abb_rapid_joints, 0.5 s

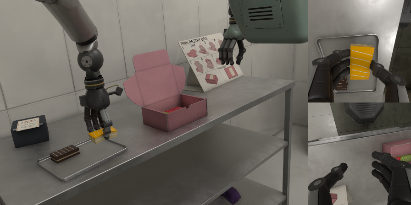R joints 108 65 -113 127 -71 7 63, 416 -265 997, 1 18 -98, 4 98 18, 53, tips 0 -36 145, 23 35 147, 0 35 146, -23 34 147. L joints 95 57 -120 103 -64 -3 132, 478 349 872, 0 1 -100, -100 6 1, 36, tips 0 27 145, 23 -26 146, 0 -26 147, -23 -26 146. Torso joints 793. Base. Camera -317 743 1214, 76 -59 -29, -63 -77 -10
T_ROB_R: MoveAbsJ [108.1,65.5,-112.6,127.2,-71.5,6.6,63.2], vmax, fine, tool0;
T_ROB_R: g_MoveTo 53.2;
T_ROB_R: Set_thumb [0.0,-36.3,144.5];
T_ROB_R: Set_index [23.0,34.8,146.7];
T_ROB_R: Set_middle [0.0,34.6,146.3];
T_ROB_R: Set_ring [-23.0,34.3,146.8];
T_ROB_L: MoveAbsJ [94.7,56.8,-120.1,103.3,-64.3,-3.5,131.8], vmax, fine, tool0;
T_ROB_L: g_MoveTo 35.7;
T_ROB_L: Set_thumb [0.0,27.4,145.0];
T_ROB_L: Set_index [23.0,-26.3,146.5];
T_ROB_L: Set_middle [0.0,-26.0,146.8];
T_ROB_L: Set_ring [-23.0,-25.9,146.4];
Set_torso [792.5];
Set_base [0.0,0.0,0.0];

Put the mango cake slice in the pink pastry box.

T_ROB_R: MoveAbsJ [108.0,65.5,-112.7,127.2,-71.4,6.5,63.2], vmax, fine, tool0;
T_ROB_R: g_MoveTo 53.8;
T_ROB_R: Set_thumb [0.0,-36.7,144.6];
T_ROB_R: Set_index [23.0,35.4,146.7];
T_ROB_R: Set_middle [0.0,34.9,146.3];
T_ROB_R: Set_ring [-23.0,34.7,146.8];
T_ROB_L: MoveAbsJ [97.7,50.6,-118.5,108.4,-67.3,-2.5,127.3], vmax, fine, tool0;
T_ROB_L: g_MoveTo 33.8;
T_ROB_L: Set_thumb [0.0,26.3,144.9];
T_ROB_L: Set_index [23.0,-25.2,146.7];
T_ROB_L: Set_middle [0.0,-25.2,146.8];
T_ROB_L: Set_ring [-23.0,-24.9,146.7];
Set_base [0.1,0.1,0.0];
